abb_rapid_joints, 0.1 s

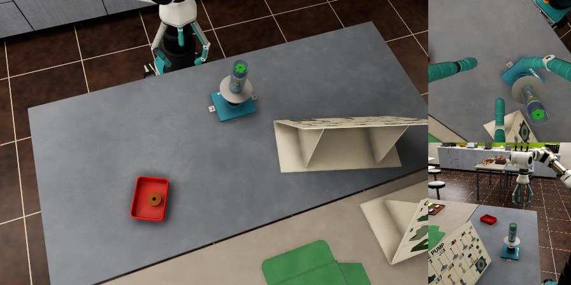R joints 132 44 -114 106 -62 89 135, 444 -141 1125, 0 0 -100, -18 98 0, 71, tips 0 -42 199, 36 21 199, -36 21 199. Torso joints 343. Base. Camera 934 -310 1791, -32 19 -93, 43 90 4
MoveAbsJ [132.3,44.4,-113.6,105.6,-62.1,88.7,134.5], vmax, fine, tool0;
g_MoveTo 70.9;
Set_thumb [0.0,-41.8,198.9];
Set_index [36.0,21.2,199.1];
Set_middle [-36.3,21.3,199.2];
Set_torso [343.5];
Set_base [0.0,0.0,0.0];

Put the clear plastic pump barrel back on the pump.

Stop;
